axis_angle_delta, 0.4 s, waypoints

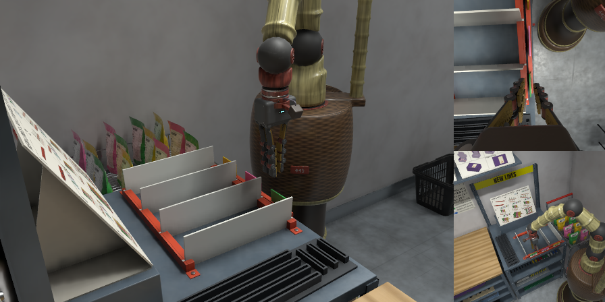R 515 -67 129, 0 1 -100, -65 76 0, 19. Base. Camera 1493 -21 600, -90 -15 -40, -15 99 -3

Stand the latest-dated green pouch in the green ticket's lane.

position: -7.1 -13.1 1.0; rotation: 0.26 0.31 0.91 1.1; gripper: 4.6
base: 0.0 0.0 0.0
